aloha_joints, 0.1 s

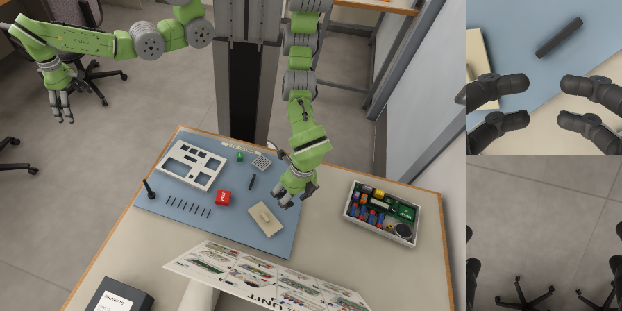R joints 52 -18 96 38 112 157 54, 336 -522 946, 0 0 -100, 99 11 0, 126, tips 18 -74 147, 18 74 147, -18 74 147, -18 -74 147. L joints 5 -9 68 53 58 -147 4, 512 236 861, -1 1 -100, -64 77 2, 24, tips 18 20 130, 18 -20 131, -18 -20 130, -18 20 131. Torso joints 670. Base. Camera 922 139 1579, -59 -12 -80, -19 98 0
[0.084, -0.156, 1.179, 0.929, 1.017, -2.559, 0.065, 0.19, 0.018, 0.020, 0.130, 0.018, -0.020, 0.131, -0.018, -0.020, 0.130, -0.018, 0.020, 0.131, 0.908, -0.308, 1.673, 0.663, 1.962, 2.739, 0.945, 1.00, 0.018, -0.074, 0.147, 0.018, 0.074, 0.147, -0.018, 0.074, 0.147, -0.018, -0.074, 0.147, 0.670, 0.000, 0.000, 0.000]

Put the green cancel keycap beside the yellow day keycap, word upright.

[-0.029, -0.344, 1.297, 1.012, 1.051, -2.589, 0.092, 0.19, 0.018, 0.020, 0.131, 0.018, -0.020, 0.130, -0.018, -0.020, 0.130, -0.018, 0.020, 0.130, 0.908, -0.308, 1.672, 0.664, 1.963, 2.738, 0.946, 1.00, 0.018, -0.074, 0.147, 0.018, 0.074, 0.147, -0.018, 0.074, 0.147, -0.018, -0.074, 0.147, 0.670, 0.000, 0.000, 0.000]
